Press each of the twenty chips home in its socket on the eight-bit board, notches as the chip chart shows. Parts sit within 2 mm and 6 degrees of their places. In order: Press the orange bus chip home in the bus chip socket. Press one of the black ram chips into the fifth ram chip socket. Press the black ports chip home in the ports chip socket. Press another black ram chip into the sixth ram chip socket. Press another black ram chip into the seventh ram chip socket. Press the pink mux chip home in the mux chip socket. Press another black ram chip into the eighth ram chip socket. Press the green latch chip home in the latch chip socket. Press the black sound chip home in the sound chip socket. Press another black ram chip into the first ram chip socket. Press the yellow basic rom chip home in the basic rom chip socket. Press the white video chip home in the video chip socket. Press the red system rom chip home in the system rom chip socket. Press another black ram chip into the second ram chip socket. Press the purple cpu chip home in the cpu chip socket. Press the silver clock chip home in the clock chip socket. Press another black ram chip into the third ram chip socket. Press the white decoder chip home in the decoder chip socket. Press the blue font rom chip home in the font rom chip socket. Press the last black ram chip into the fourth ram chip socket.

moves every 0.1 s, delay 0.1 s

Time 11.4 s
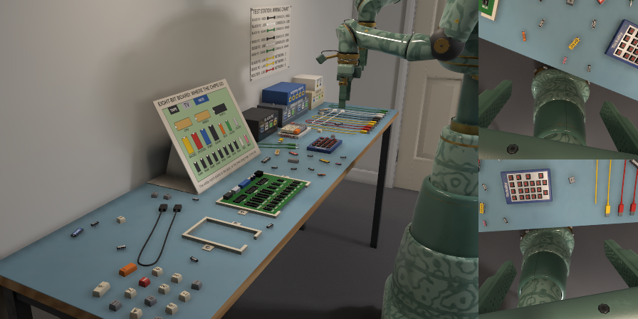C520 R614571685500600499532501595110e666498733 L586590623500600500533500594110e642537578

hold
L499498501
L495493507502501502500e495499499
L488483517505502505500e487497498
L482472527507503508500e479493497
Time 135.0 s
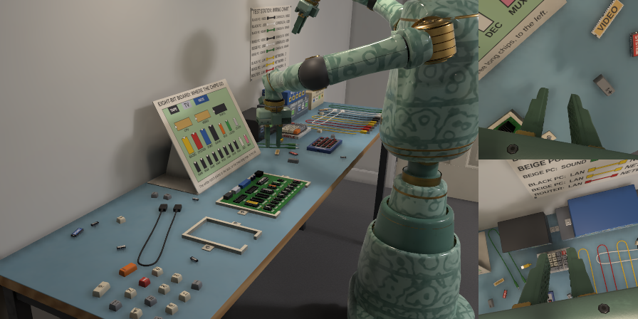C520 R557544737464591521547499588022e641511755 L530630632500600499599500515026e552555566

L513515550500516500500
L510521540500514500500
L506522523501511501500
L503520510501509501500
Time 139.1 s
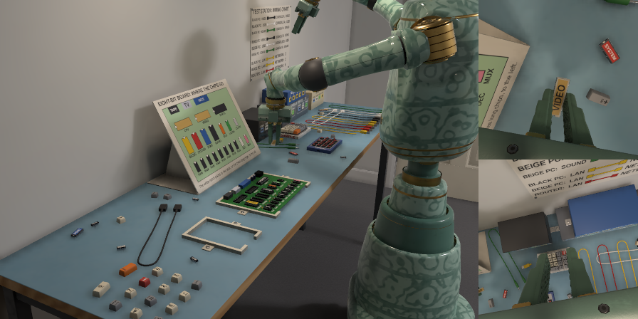C520 R557544737463591521547499588022e641511755 L530630638500600500597500476014e553557572

L481500438499506500500
L481500438499506500500
L481500438500505500500
L481500438500505500500
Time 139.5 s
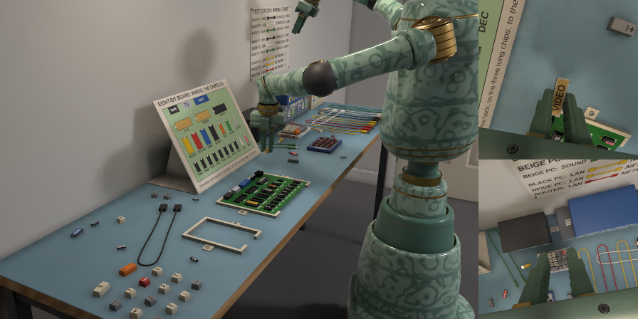C520 R557544737463591521547499588022e641511755 L523630613500600500595500468014e554556550

L481500438500506500500
L481502439499506500500
L482506440499505500500e512496469
L484512448500505500500
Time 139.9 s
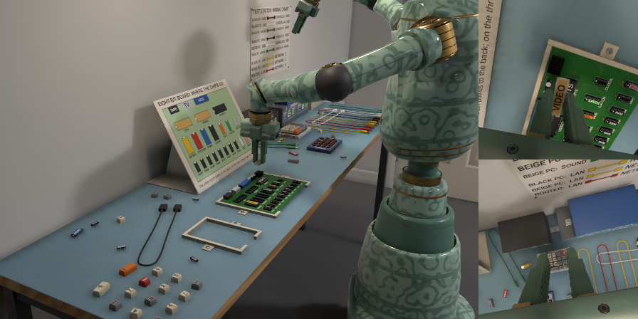C520 R557544737463591521547499588022e641511755 L515630587500600500592500460014e559555532

L487517458500505500500
L492520474499504501500
L497518488499502501500
L500512496
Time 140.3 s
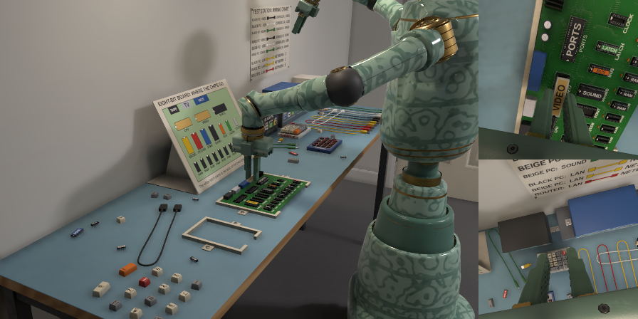C520 R557544737463591521547499588022e641511755 L510636569500600500589500454014e563557526

L500504499500501500500
L500500500
hold
hold
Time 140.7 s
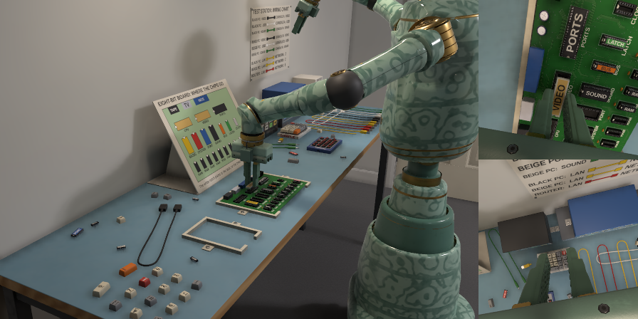C520 R557544737463591521547499588022e641511755 L510640568500600500588500453014e563558526

L501502500
L501504500
L501505500
L500504500
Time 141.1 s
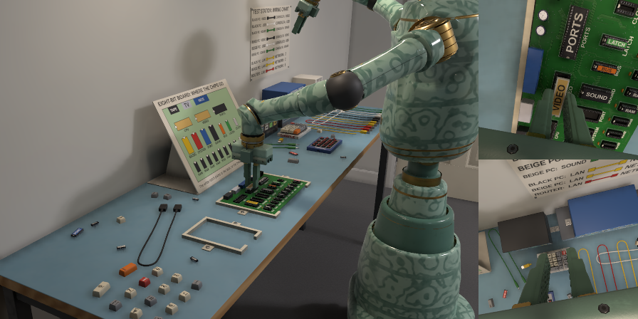C520 R557544737463591521547499588022e641511755 L510641568500600500588500453014e563559526

L500503500
L501503501
L501502500
hold
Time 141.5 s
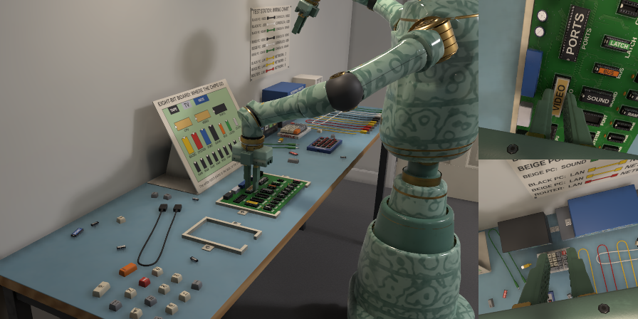C520 R557544737463591521547499588022e641511755 L510642568500600500588500453014e563560527

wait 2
L500504500
L500508500
L500511500
L501515499
hold
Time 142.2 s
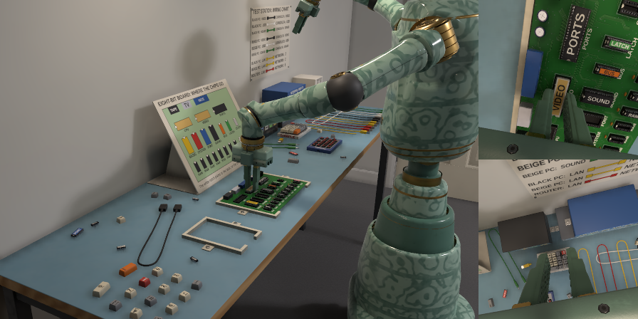C520 R557544737463591521547499588022e641511755 L510643568500600500588500453014e563560528

hold
hold
hold
L501508499
L501502499500500500510
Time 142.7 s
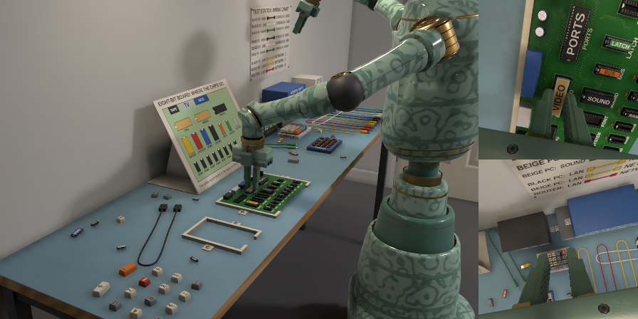C520 R558544737463591521547499588022e641511755 L510643568500600500588500453014e563560528

L501500500500500500508
hold
hold
L500498500
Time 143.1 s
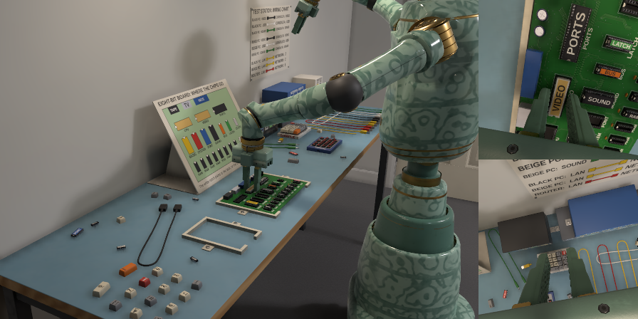C520 R557544737464591521547499588022e641512755 L510643568500600500588500453022e563560527

L500493500
L500485501
L504477507500496500500
L509472516500491500504
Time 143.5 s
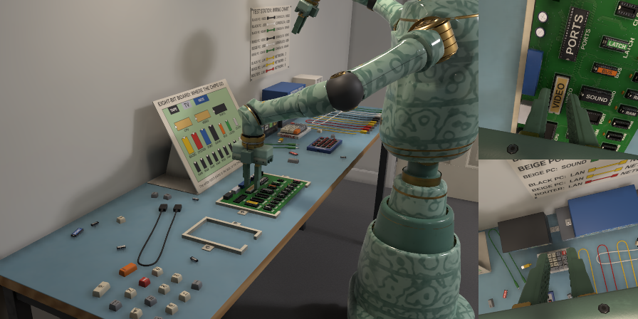C520 R557544737463591521547499588022e641511755 L510640568500600500588500453022e563559526

L516476531500485500500
L522483545500481499500e490491514
L527491554500480499500e487495523
L529495558500480500500e487498529
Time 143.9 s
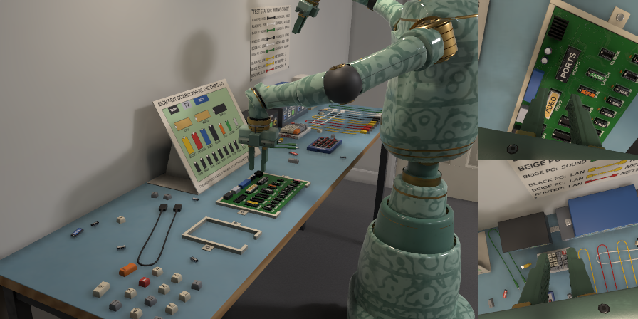C520 R557544737463591521547499588022e641511755 L516631580500600500596500471026e561555528

L530499558501480500500e487502533
L529499558501479499500
L530500558501479499500
L529499559500480500500
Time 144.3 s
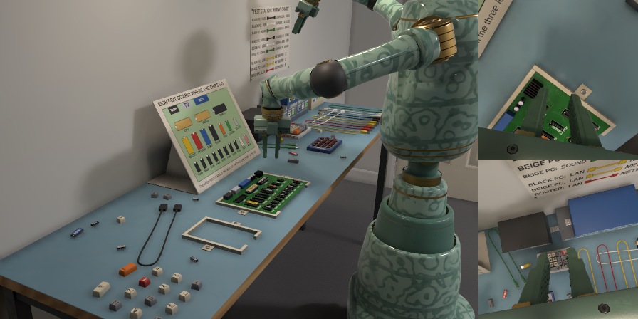C520 R557544737464591521547499588022e641511755 L528630605500600500600500500026e555555541

L530500560500480500500
L530500559501479499500
L530504558501479499500
L528508556501480500500
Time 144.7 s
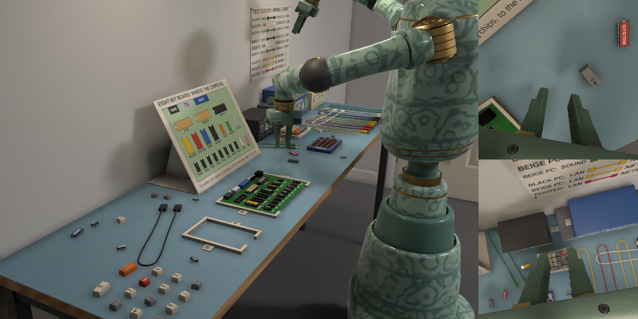C520 R557544737463591521547499588022e641511755 L539630630500600500596500529026e552555561

L525515549500481500500
L520520538500483500500
L512522523501486500500
L506520510501490500500
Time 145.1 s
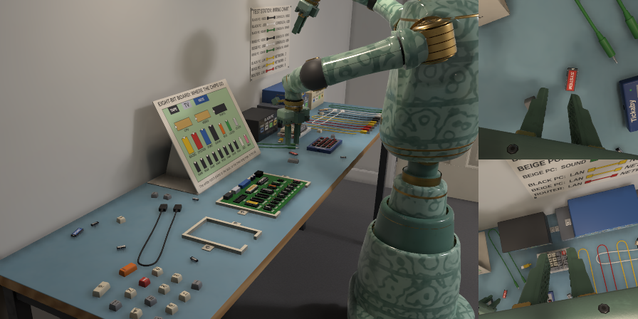C520 R557544737463591521547499588022e641511755 L549635650500600499585500553026e555559582

L501513502501495500500
L500505500501498500500
hold
hold
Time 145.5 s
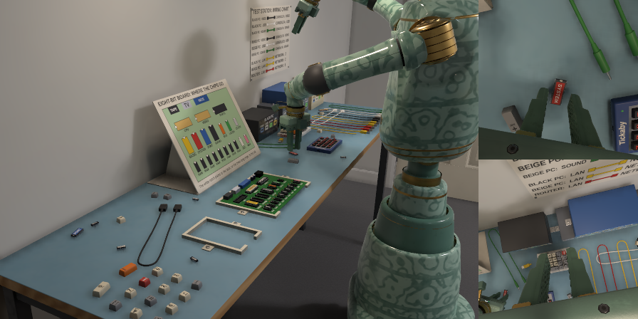C520 R557544737463591521547499588022e641511755 L550641653500600500579500561026e558563585

L500504500
L500509500500499500500
L501509500
L500506500
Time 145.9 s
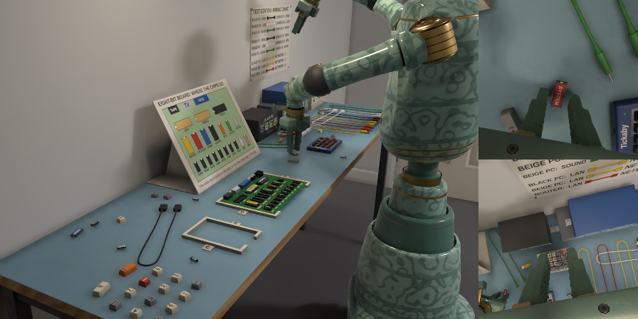C520 R557544737463591521547499588022e641511755 L550643653500600500579500562026e558564585

L500503500
hold
hold
L500499499500500500474
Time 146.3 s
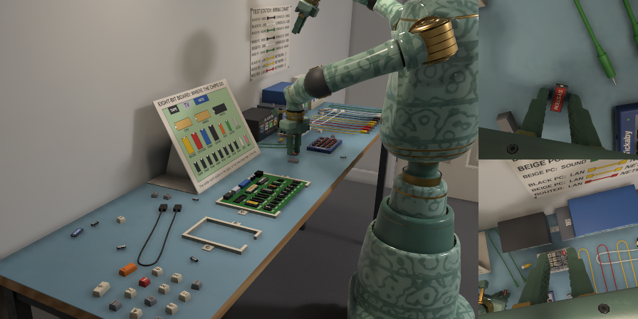C520 R557544737463591521547499588022e641511755 L550645653500600500578500562026e559565586

hold
hold
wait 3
L501493500
L500485499
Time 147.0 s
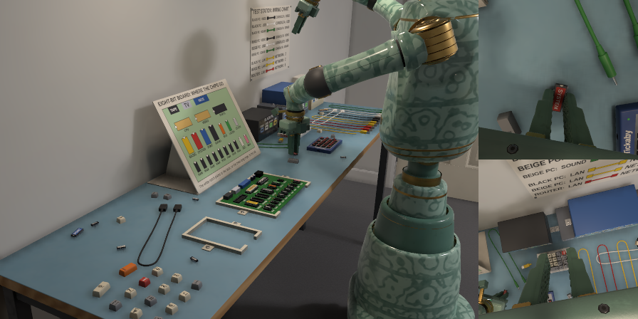C520 R557544737463591521547499588022e641511755 L550645653500600500578500562014e559565585

L498476493500499500500
L494471484500497500500
L488473468500495500500
L483478454500494500500
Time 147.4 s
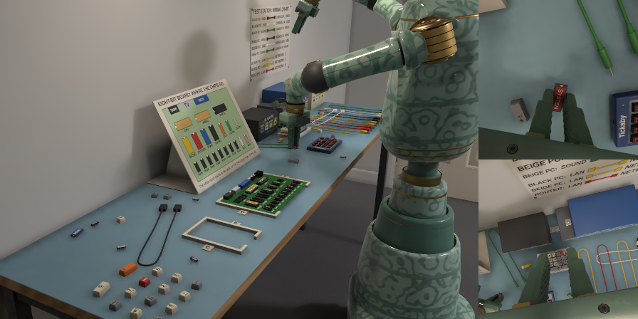C520 R557544737463591521547499588022e641511755 L549636650500600500577500563014e555560581

L479486444499494500500
L477493439499494500500
L477498437499494499500
L477499437500493499500
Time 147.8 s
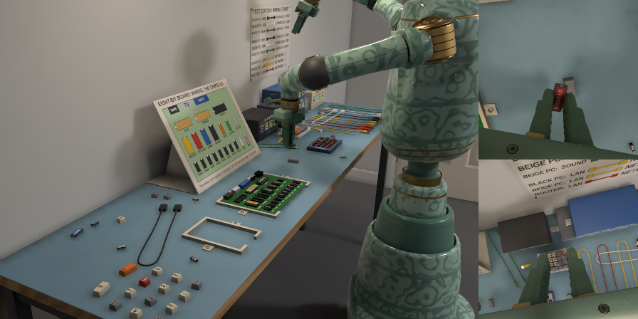C520 R557544737463591521547499588022e641511755 L541630629499600500572500570014e552554560

L476500437500493500500
L476500437499494500500
L477500437499494500500
L477500437500493500500
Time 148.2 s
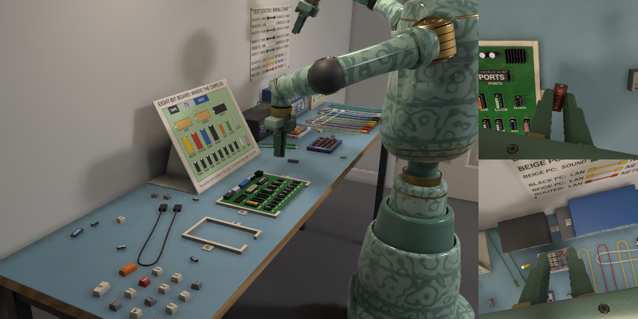C520 R557544737463591521547499588022e641511755 L532629602500600500565500576014e556552538

L477500438500493500500e517492463
L477500438499494500500
L476502438499494500500
L477505439500493500500
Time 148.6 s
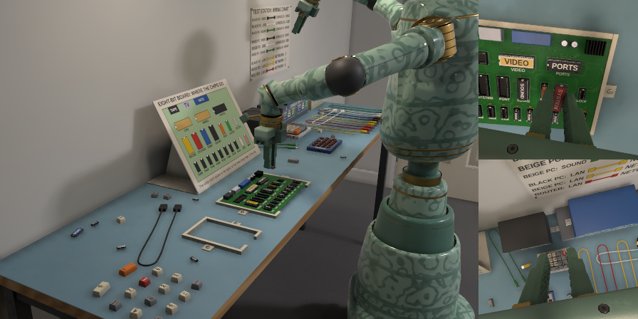C520 R557544737463591521547499588022e641511755 L523629576500600500557500582014e563549522

L480511447500494501500
L484517457500495501500
L491520473499496500500
L495519487499497500500
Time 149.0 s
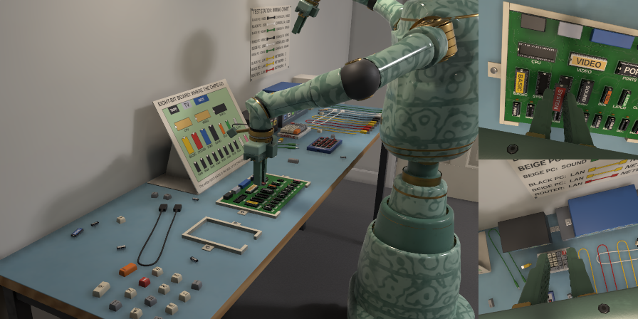C520 R557544737463591521547499588022e641511755 L515634554500600501550499587014e569550515

L498511497
L500504499500499501500
hold
hold
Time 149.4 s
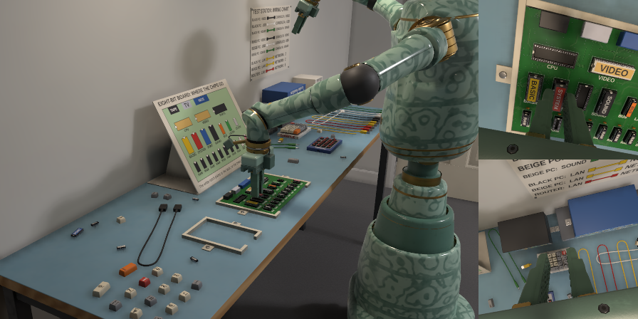C520 R557544737463591521547499588022e641511755 L514639550500600500547500588014e569553515

hold
hold
L501499501
L501499502
hold
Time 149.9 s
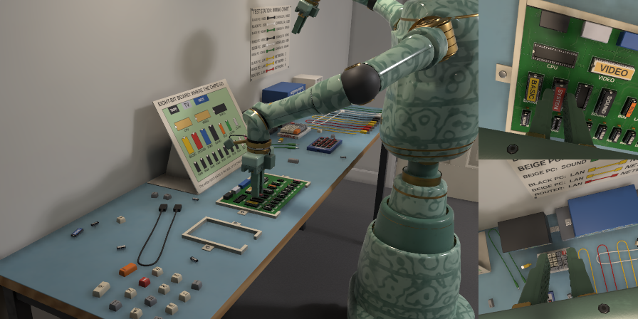C520 R557544737463591521547499588022e641511755 L514639550500600500547500588014e569553515

hold
hold
L501502499
L501504499
L501505499
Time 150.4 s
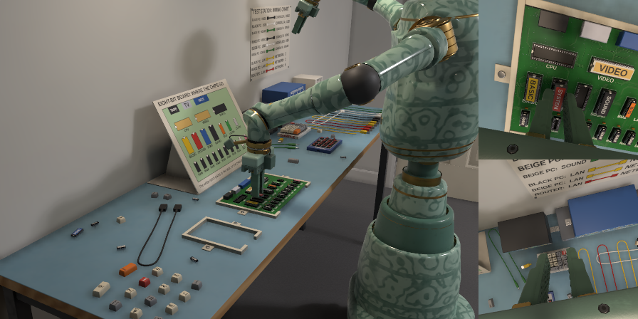C520 R557544737463591521547499588022e641511755 L514640550500600500547500588014e569553515

L500504500
L500504500
L501503500
L501502499
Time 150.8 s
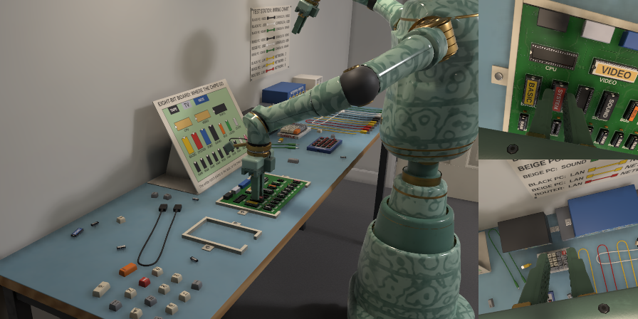C520 R557544737463591521547499588022e641511755 L514642551500600500547500588014e569554516

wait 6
L500499499
hold
hold
hold
hold
L501504500
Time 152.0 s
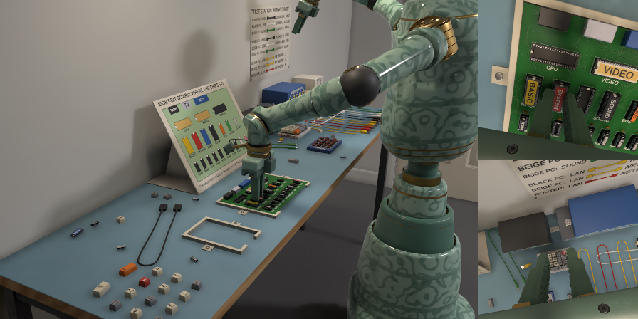C520 R557544737463591521547499588022e641511755 L514642550500600500547500588014e569554516

L501508500
L501511500
L501514500
L501514499500500499500
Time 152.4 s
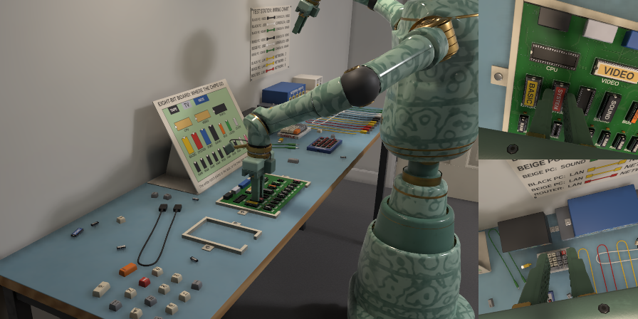C520 R557544737463591521547499588022e641511755 L514642550499600500547500588014e569555516

hold
hold
L501507499
L501501499500500499510
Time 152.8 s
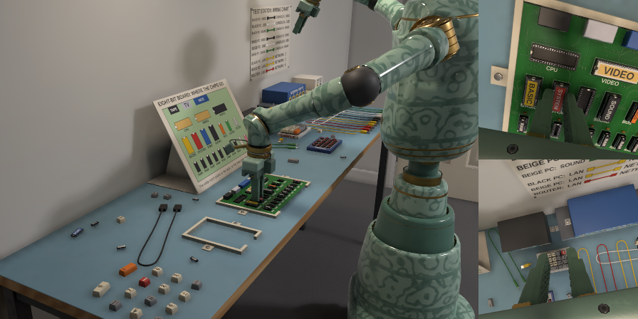C520 R558544737463591521547499588022e641511755 L514642550499600500547500588014e569555516

L501500500500500499508
L501497500
L501491501
L501485501500501500500
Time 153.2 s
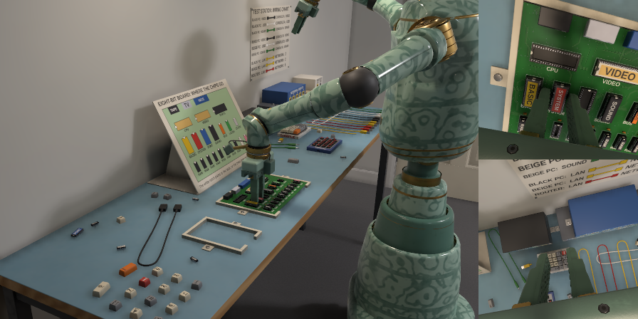C520 R557544737464591521547499588022e641511755 L514643550500600500547500588022e569555516

L506477506500509500500e501486493
L513473514499518500496
L524475526499528501500
L534483537500535500500
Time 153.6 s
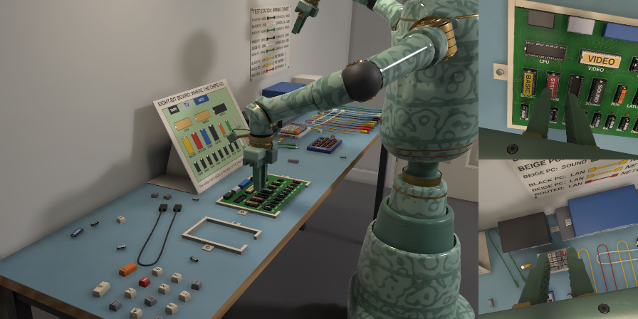C520 R557544737464591521547499588022e641511755 L516634553500600500558500582018e570550513

L541491545500538500500
L543497549500539500500
L545500550500540499500
L545500550500539499500
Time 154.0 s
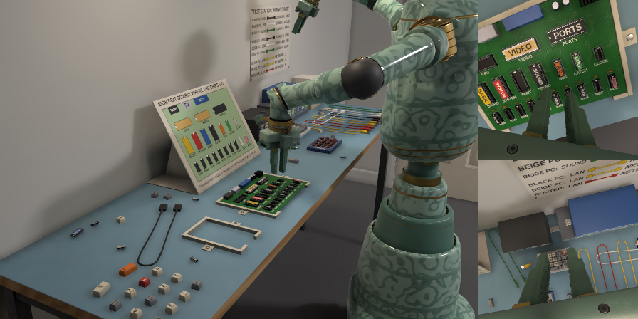C520 R557544737463591521547499588022e641511755 L532629571499600500591501542018e569550514

L545500549500539500500
L545500549500539500500
L546500550500539500500e481508538
L545500550500538500500
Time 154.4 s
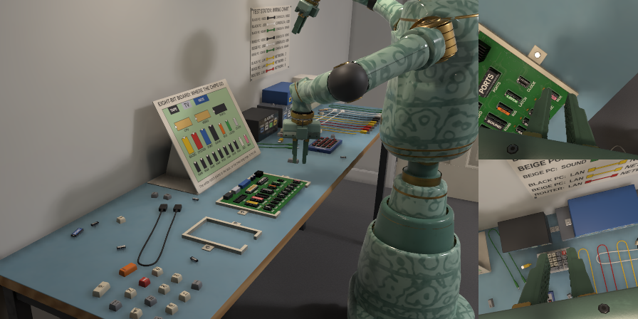C520 R557544737463591521547499588022e641511755 L550629592500600500599500485018e563554524

L544499549500538500500
L545499549500539499500
L545500550500539499500
L545501550500539500500
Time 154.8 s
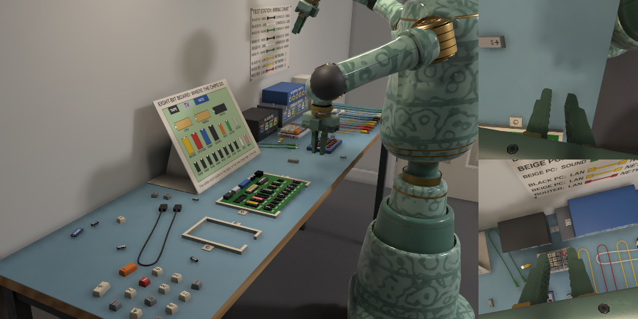C520 R557544737463591521547499588022e641511755 L568629613500600500576500435018e555557544

L544504549500538500500
L543508547500538500500
L538515541501536500500
L530520532501532500500e517524536
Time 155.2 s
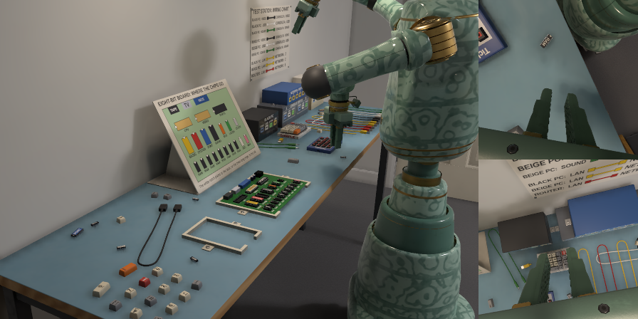C520 R557544737464591521547499588022e641511755 L586631634500600499529499404018e555562570

L518522520501525500500
L508520509501519500500
L502513502500511500500
hold
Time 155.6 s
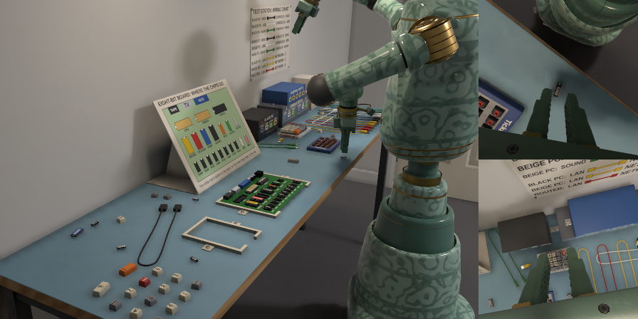C520 R557544737463591521547499588022e641511755 L594640643500600500490500400018e560571581

hold
L500499500501499500500
hold
hold
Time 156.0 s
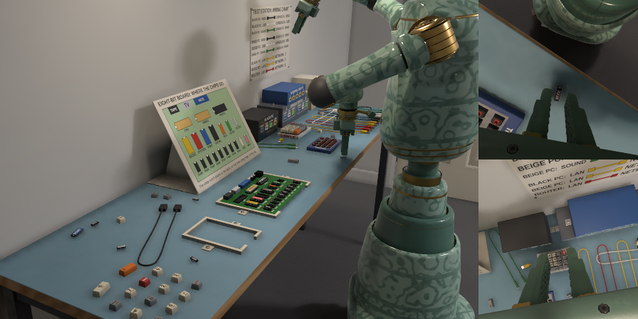C520 R557544737463591521547499588022e641511755 L594641643500600500487500401018e561571581

L499505499500499500500
L499509499
L499510499
L500506500
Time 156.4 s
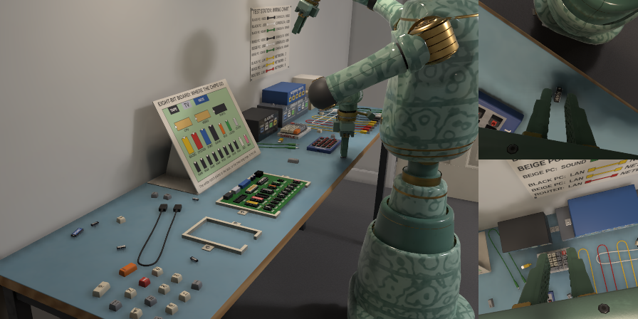C520 R557544737463591521547499588022e641511755 L594643643500600500488500401018e561573581

L500503500
hold
hold
L500499500500500500482
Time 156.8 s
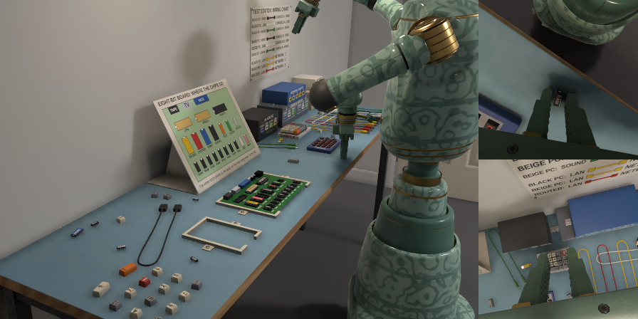C520 R557544737463591521547499588022e641511755 L594645643500600500488500401018e562574580

hold
hold
hold
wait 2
L501493500
